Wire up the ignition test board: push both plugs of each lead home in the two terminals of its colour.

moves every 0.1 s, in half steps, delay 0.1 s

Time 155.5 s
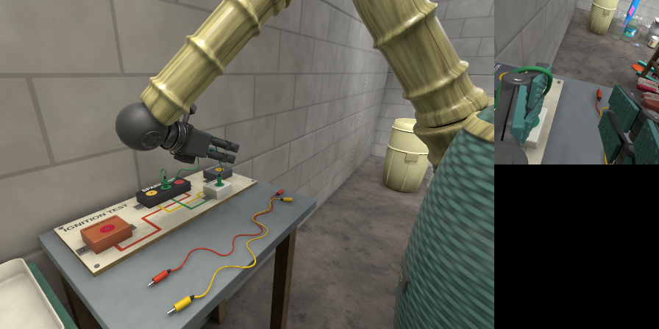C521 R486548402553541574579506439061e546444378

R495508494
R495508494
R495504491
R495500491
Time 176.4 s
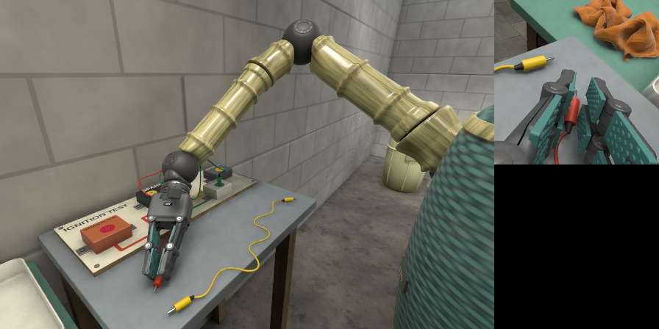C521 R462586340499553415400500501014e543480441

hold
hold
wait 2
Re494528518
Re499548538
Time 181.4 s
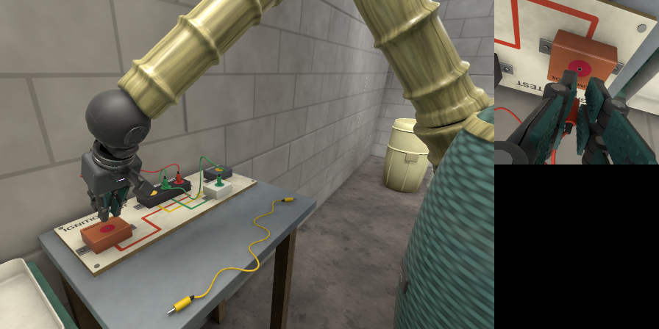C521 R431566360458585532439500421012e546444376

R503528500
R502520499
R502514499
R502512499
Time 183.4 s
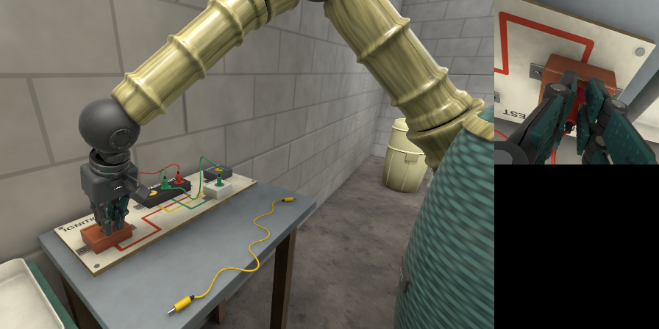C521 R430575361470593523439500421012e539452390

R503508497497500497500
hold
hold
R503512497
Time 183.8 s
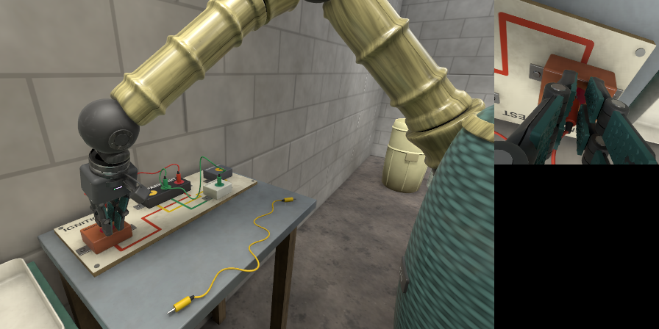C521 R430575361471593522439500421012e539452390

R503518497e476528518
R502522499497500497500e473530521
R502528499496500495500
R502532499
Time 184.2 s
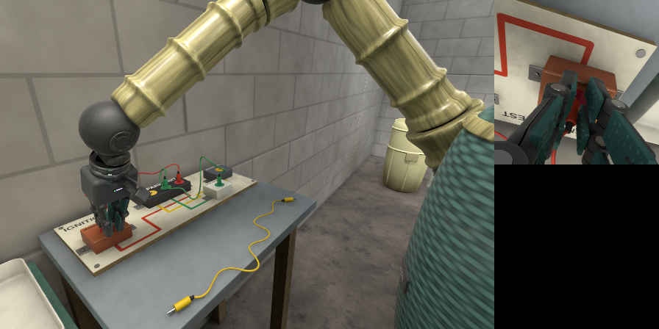C521 R430575361470593523439500421012e538453391

R502536499496498493500
R502536499
R502532499495500494500
hold
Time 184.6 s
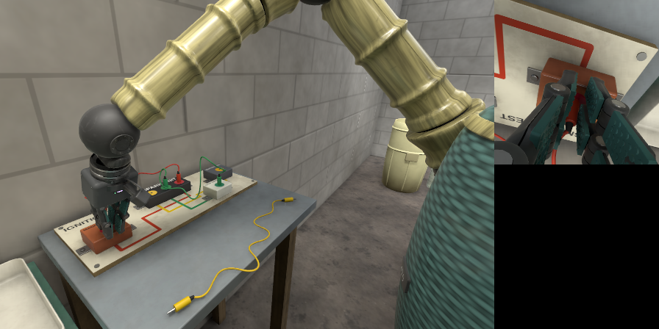C521 R430577361471593522439500421012e538453390

hold
R502520499
R502510499498500494500
R502506499
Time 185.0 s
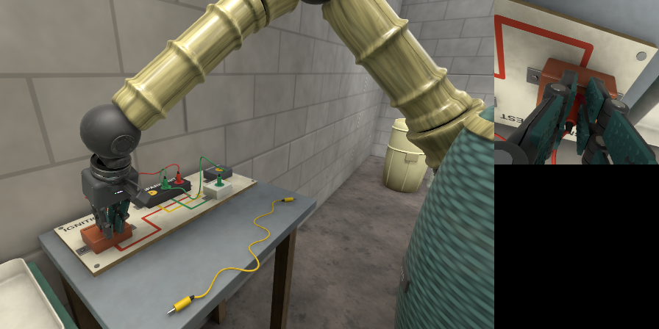C521 R430577361470593522439499421012e538453390

R502502499
R502502499499500498500
hold
hold
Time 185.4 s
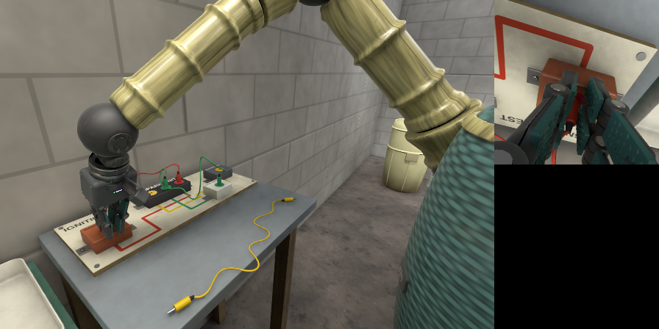C521 R430577361472593522439500421012e538453391

R502502499499500498522
hold
hold
hold
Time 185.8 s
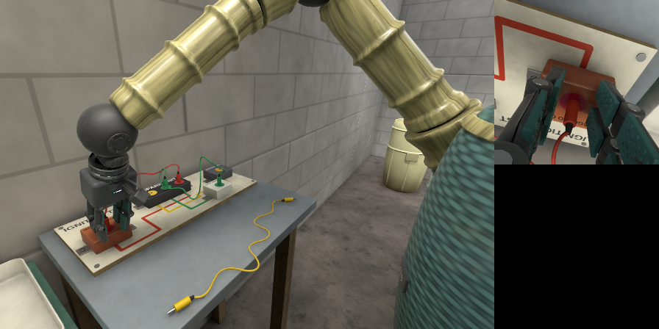C521 R430577361472594522439500421034e537454391

hold
hold
R506480498
R512456492498500501500e510498518
R522436486490508501500e523492533
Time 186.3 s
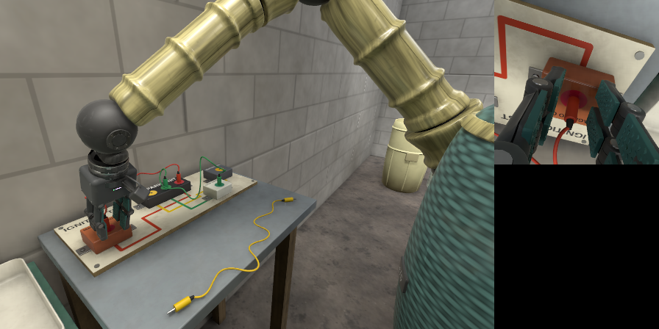C521 R431576360473594521439500421034e538453391

R533434480479520500500e528492545
R540442473467528499500
R548454469459534498500
R550466470456536498500
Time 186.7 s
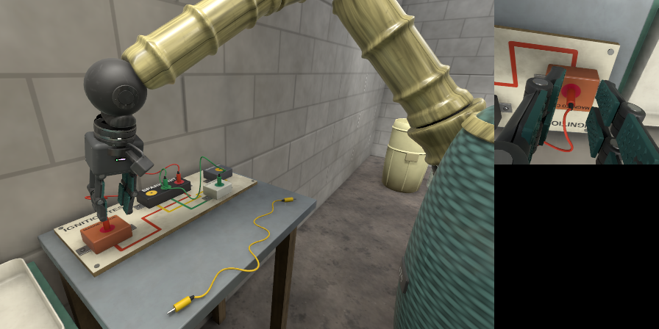C521 R438561355474596508427487433034e547448399

R552476468456536498508e529508570
R553486467456536498500e528512569
R555494469456536498500e528514566
R555500469456536498500e526516564
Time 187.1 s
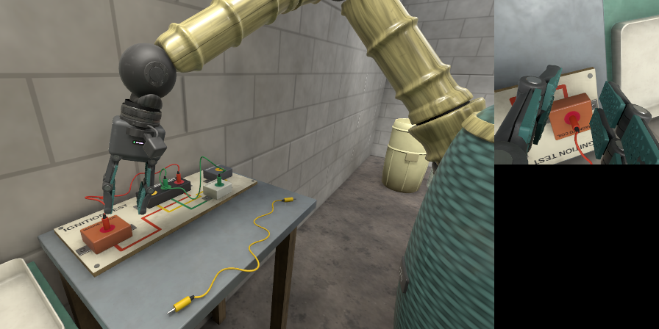C521 R449556349474595484413470461042e557446412

R555504471456536498500
R555508471456536498500
R555512471456538498500
R553518473456538498500
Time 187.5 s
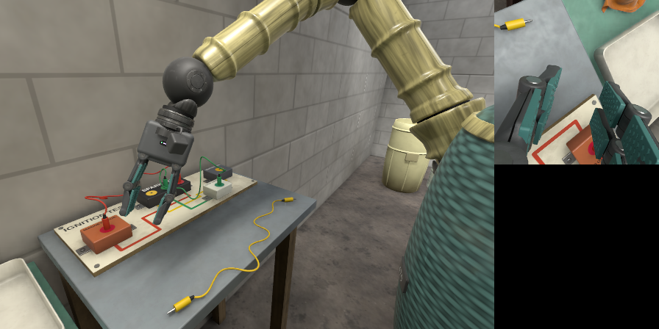C521 R460556343468587463407464497042e566446422

R552522474455536499500
R550524475455534499500
R550528475456534498500
R550534475456536498500
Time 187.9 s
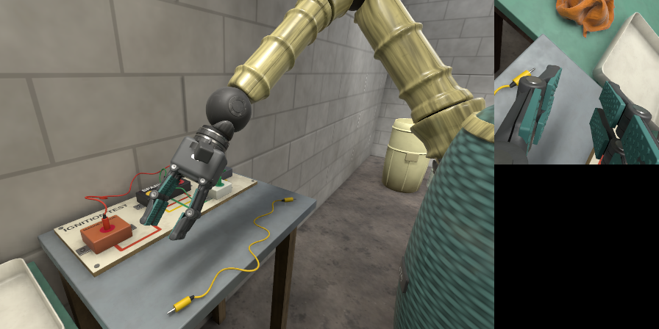C521 R470561338456572447411470534042e572448430

R547538475456536498500
R543544476456536498500e460552540
R537548479459534498500e445564540
R530548480463530500500e436576542
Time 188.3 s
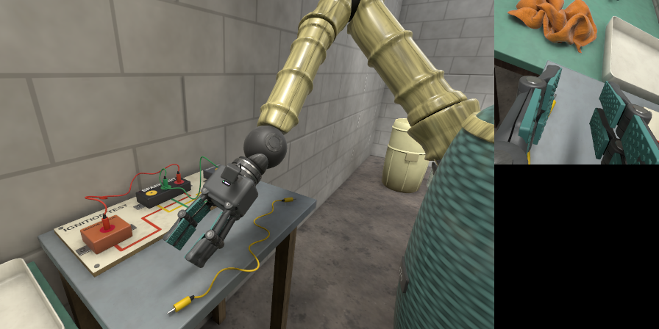C521 R480569333441554440424487564042e570453436

R518544484470524499500e435580538
R507542486482514500500
R500538487493506501500
R499524490
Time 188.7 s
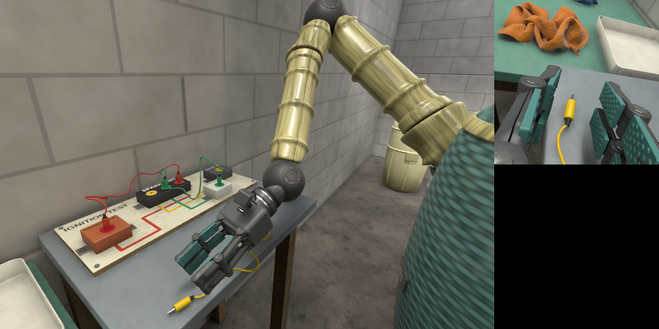C521 R483579330432544441435500576042e557466441

hold
hold
R502500499
R500502497500500500482
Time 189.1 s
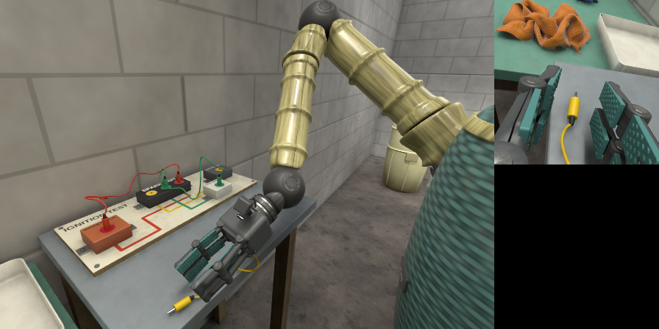C521 R483580330432544441435500576042e554469441

R495508494500498500500
R488516492
R485522492500498500500
R488522492
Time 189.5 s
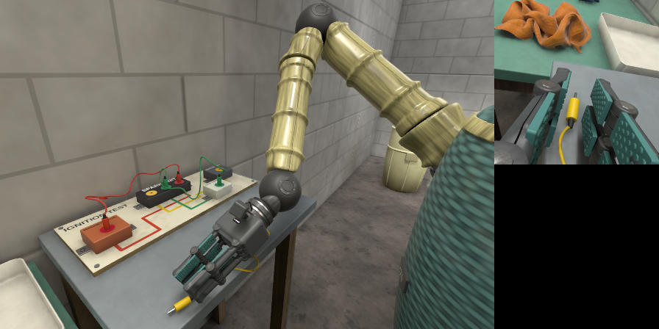C521 R481583329432544441434500575024e552471441

R491518492
R493516492
R495514494
R497508497
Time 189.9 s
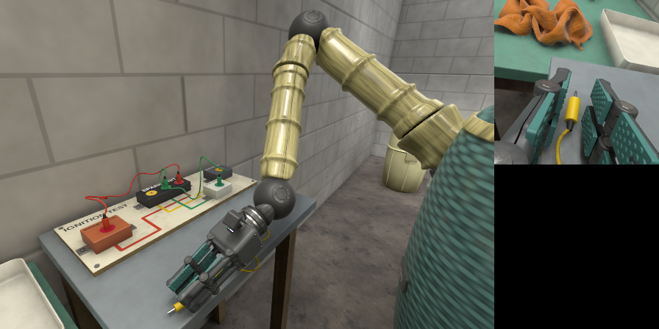C521 R478586327433544440434500575024e547475440

R497508497
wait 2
R500506497500500500490
R500504497500500500490
R500504497502500499478
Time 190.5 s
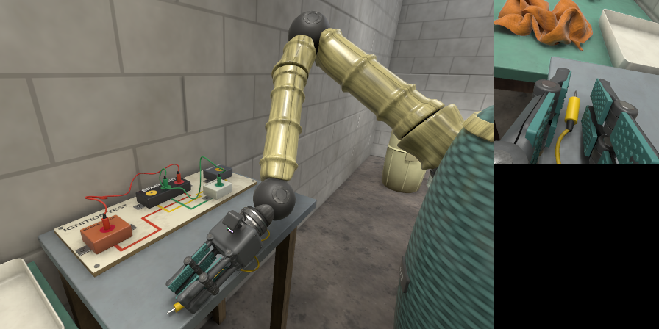C521 R478586327433543440434500575022e547475441

hold
hold
hold
hold
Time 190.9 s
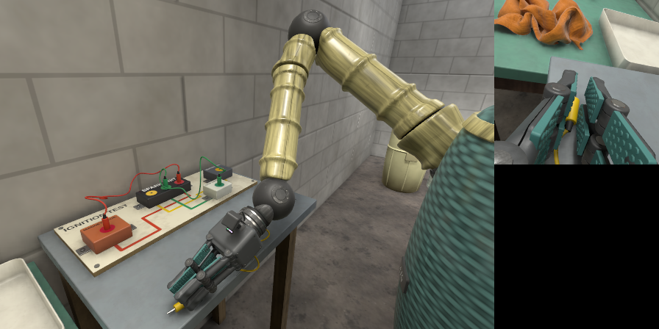C521 R478586327433544440434500575012e547475440

hold
R501482502501498502500e514490504
R498460507504496502500
R492440518517488501500
R482432531530478501500
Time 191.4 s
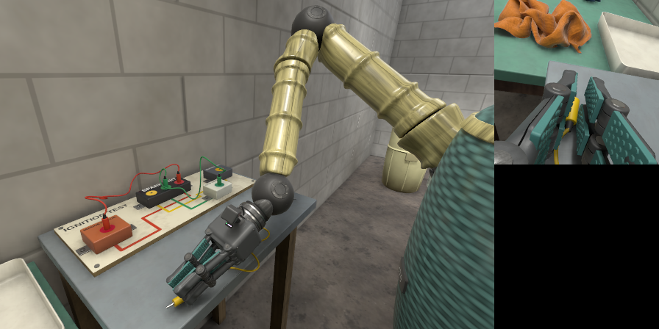C521 R478582328433544440433499574012e551471440

R474432546540470500500
R470438557543468500500
R468448564544468502500
R465456567545468501500
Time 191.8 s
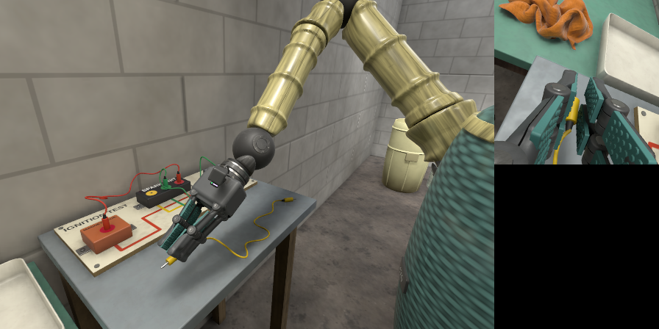C521 R473568337445559441420481556012e568456438

R464464565545466501500
R464468565545466501500e499506508
R465474570544468502500e490510506
R465478570544468502500e480508499
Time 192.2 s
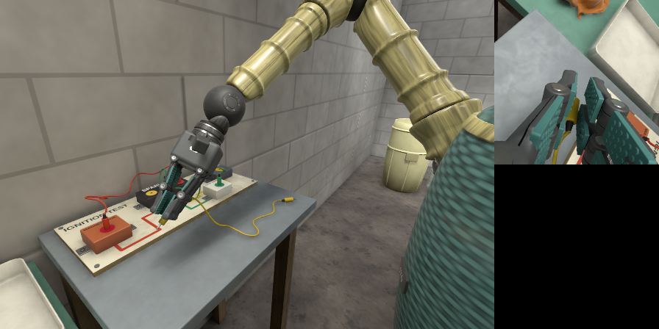C521 R465559352458577451409467525012e575452438

R464482568545466503500
R462488567545466501500
R464492565545466501500
R466494564544466502500e462502475
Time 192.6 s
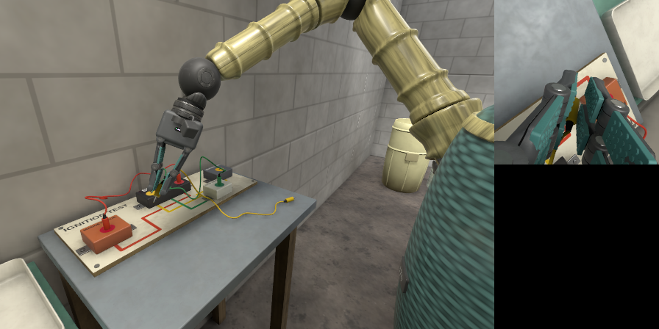C521 R457555368467589469408463491012e574451436

R467498566545466503500e462502475
R468504564545468503500e461502470
R468508564547466502500e460500466
R470512560545466501500e459500464
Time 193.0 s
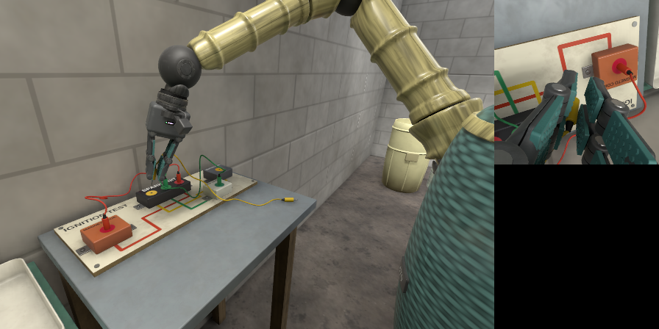C521 R449554383471595492415470457012e570450431

R470516557544466502500e457500463
R473520555544468502500e459500462
R478522545539470503500e461502465
R483524533532476504500e464504468
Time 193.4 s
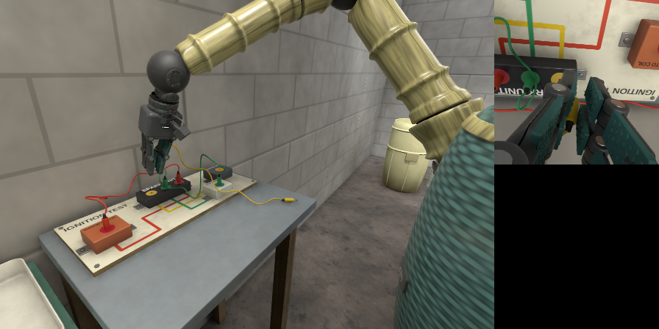C521 R443556396469594515429488430012e565448424

R488528523521484503500
R492530515511492501500
R495520507
R500508500500498500500
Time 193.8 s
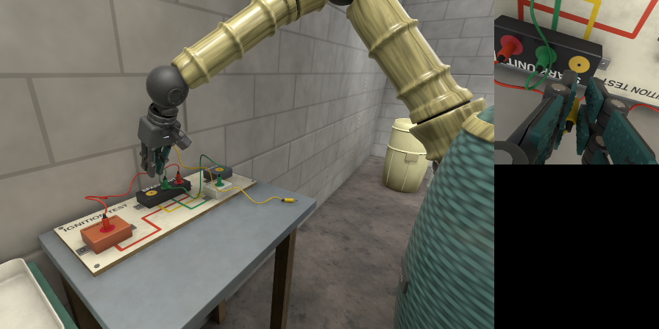C521 R440561403465590527438500421012e561447418

hold
hold
R502518496
R503534497498500501500
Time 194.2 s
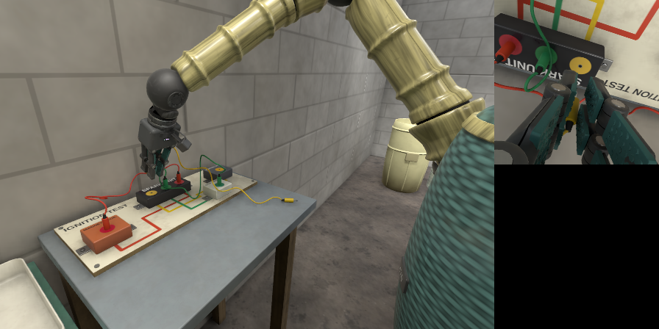C521 R440562403465590527439500421012e561448419

R502542499
R502536499498500501500e470524508
R502530499e472524511
R503522500
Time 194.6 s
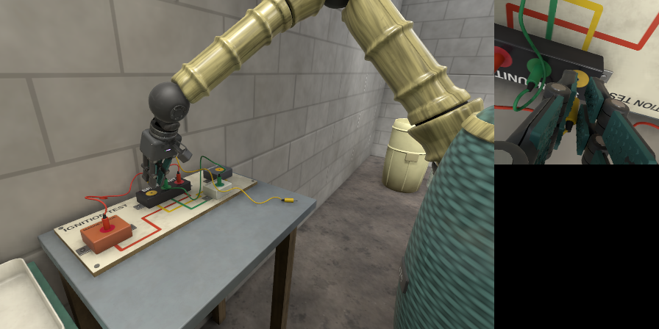C521 R440568403465590526439499421012e557449418

R504516499
R503512497
R500512497
R502512499
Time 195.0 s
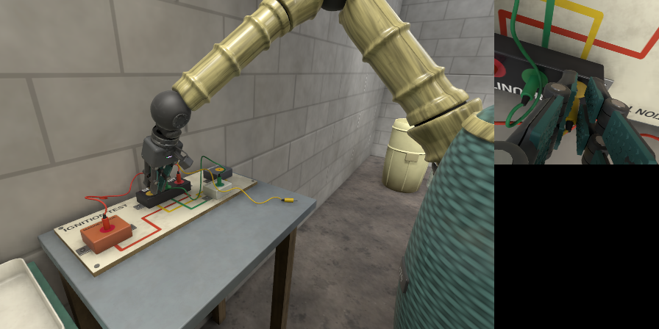C521 R440573403464590526439499421012e556450418

R503512497
R502514499
hold
hold
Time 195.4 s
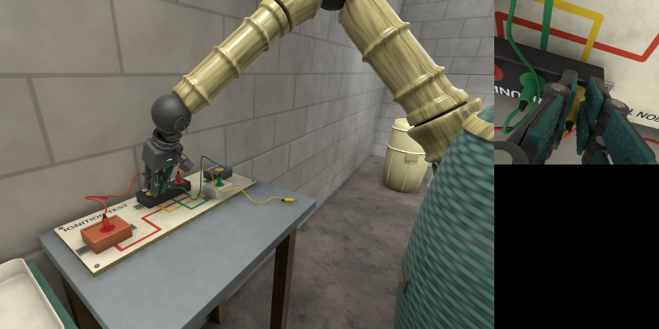C521 R440575403464590526439499421012e555450416

hold
hold
R500512497499500498500
R500518497
R502522499497500497500
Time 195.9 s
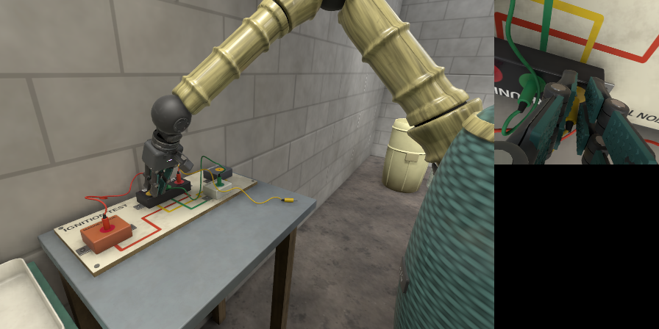C521 R440575403464590526439499421012e554451416

R500526500
R500532500
R499534498496500495500e473536526
R499530498e474536528
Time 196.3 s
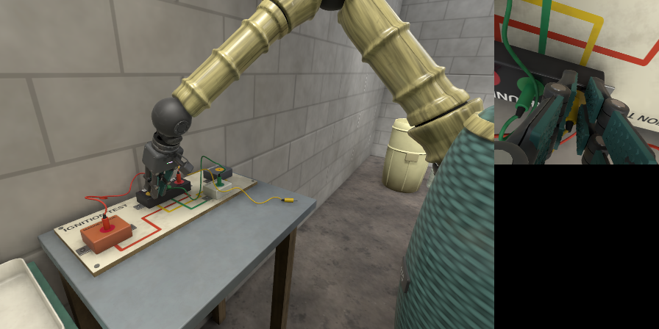C521 R440577403464589526439499421012e553451415

R500528500e477532525
R500528500495498494500e477532522
Re477532522
hold
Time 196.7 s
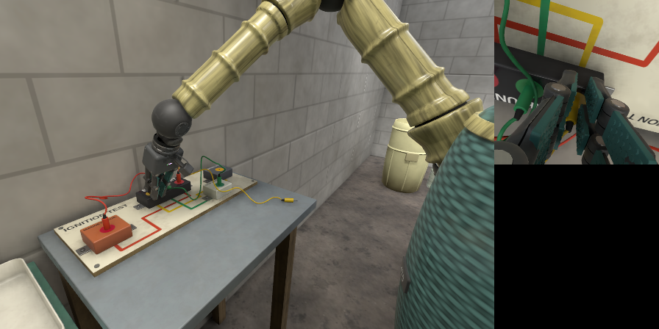C521 R440577403464589527439498421012e553451416

R500526500
R500518500496498495500
R502508499
R502504499497500497500
R502500499
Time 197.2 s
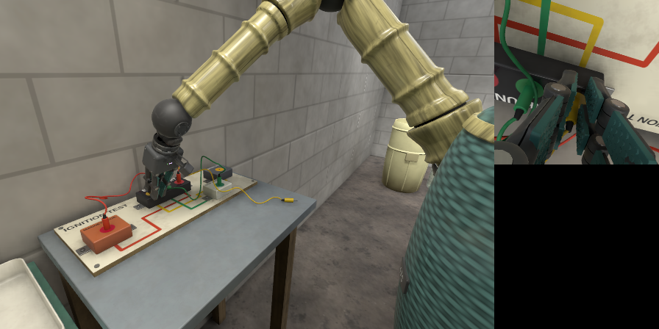C521 R440577403464590526439499421012e554451416

hold
hold
R502500499500500500522
hold
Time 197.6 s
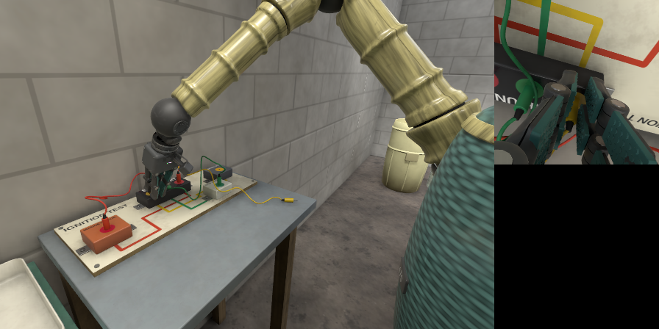C521 R440577403465590525439499421012e554452417

hold
hold
hold
hold
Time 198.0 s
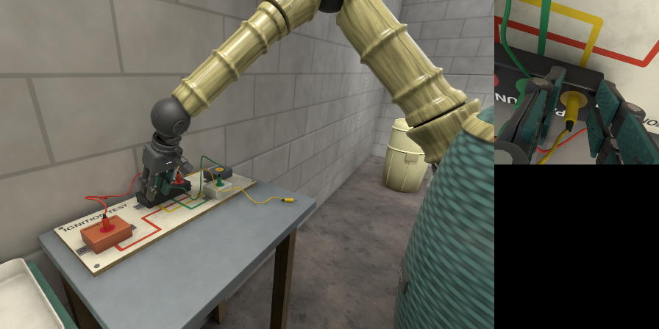C521 R440577403465590525439499421034e554452417

R508482491
R517460480e511494506
R532436470e529482506
R545420466499500498500e543476507
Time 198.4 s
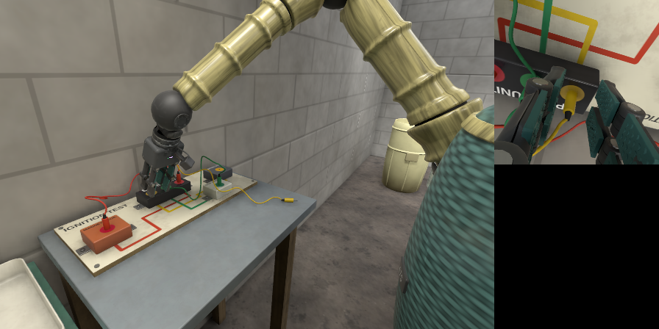C521 R442571400465590525439499421034e556450417

R563410469496496490500e557482530
R580408473493490480500e564494553
R599418486489486469500e563508570
R614432497486484462508e559520578
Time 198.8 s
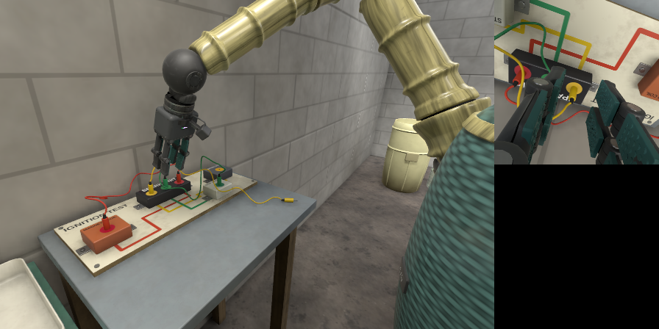C521 R456552394473594521443502418034e571443421

R623456510483482456500e549532582
R627474522481480450500e540540579
R631496532481480448500e527546577
R628514538481480448500e517550572
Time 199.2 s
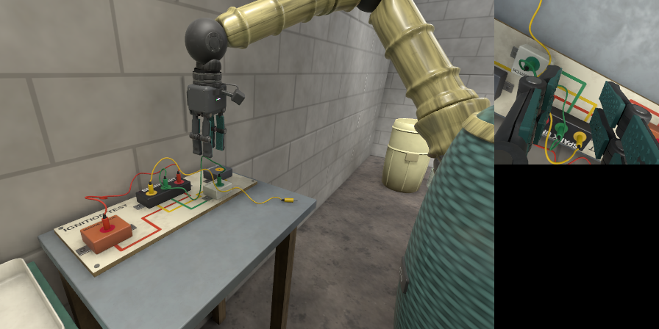C521 R482543397501600507456507410042e587447438

R623530542481478448500e507554566
R619544546481478448500e497556561
R611558546482480449500e486558554
R606570546482480449500e478562551
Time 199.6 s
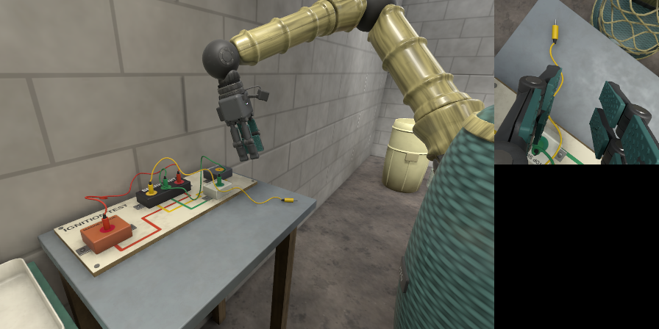C521 R508550407537593497474507404042e593457452

R596582544484480451500e464564544
R585590540485480455500e455564539
R566590528488484465500e448560532
R547582518492490475500e447552522
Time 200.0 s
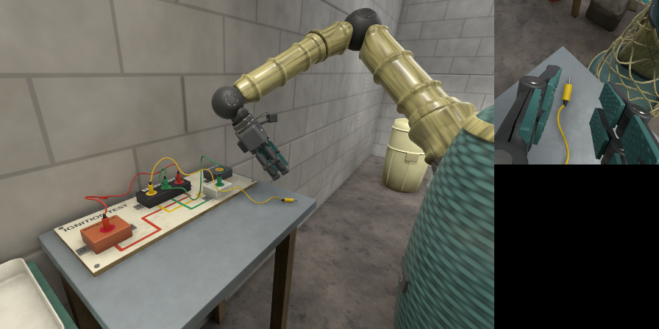C521 R526565415563578495488502401042e591469463

R529566509497494487500e455542512
R517548501500498494500
R509526498
hold
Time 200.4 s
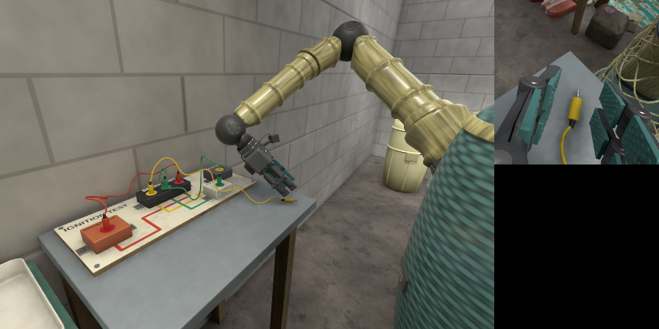C521 R533580418572569495493500400042e585476466

hold
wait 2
R502508496498498501482
R502516493
R505520493500498500500
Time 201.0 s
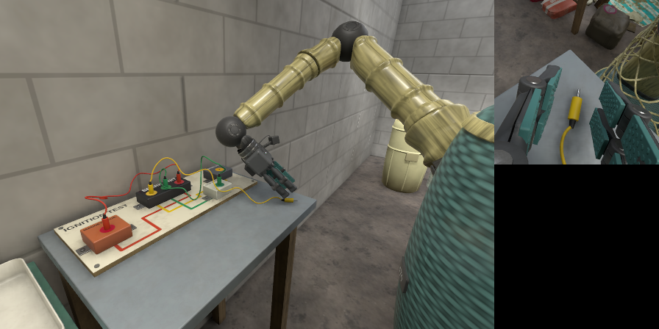C521 R533581417572570496494500400042e584477466

R506522495
R507520496
R507516496
R505512496
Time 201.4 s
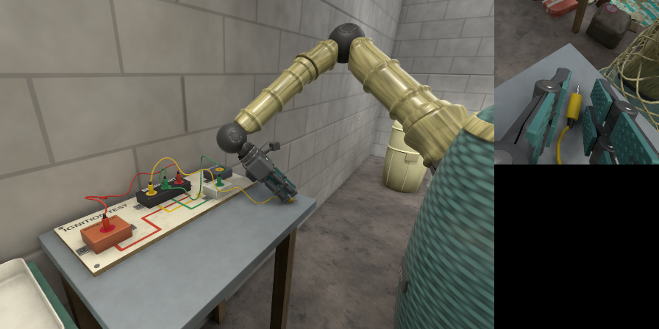C521 R534585416572569496495500400024e582478466

R503508497
hold
R502506499
hold
hold
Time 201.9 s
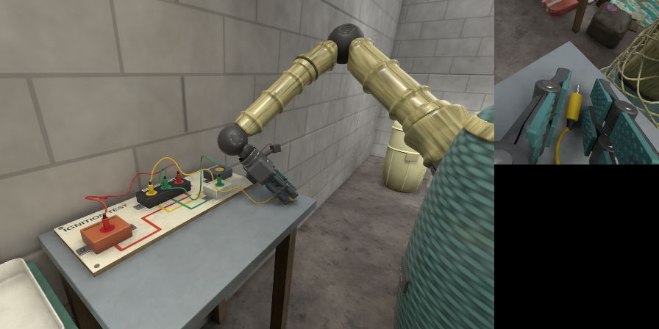C521 R534586416572569496495500400024e582478466

R502504499500500500490
R502504499500500500490e487514503
R502502499501500502480
hold
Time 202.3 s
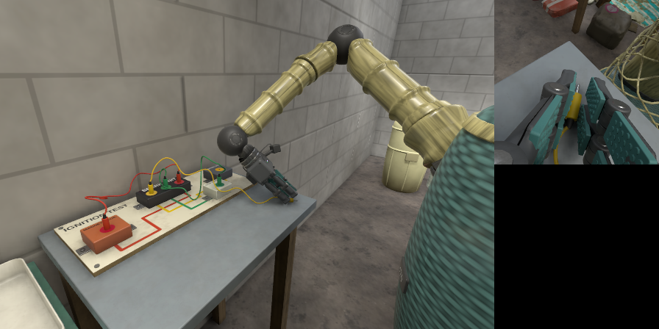C521 R534586416572569496495500400013e582479467

hold
hold
hold
R502482499
R500456500
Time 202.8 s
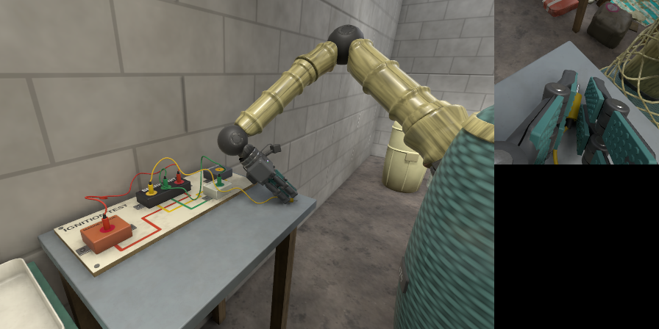C521 R534586416572570496495500400012e582479467

R493428504502502509500e532474494
R485410510507506518500e551466495
R474400519512510529500e567460492
R463394527514514538500e572460488
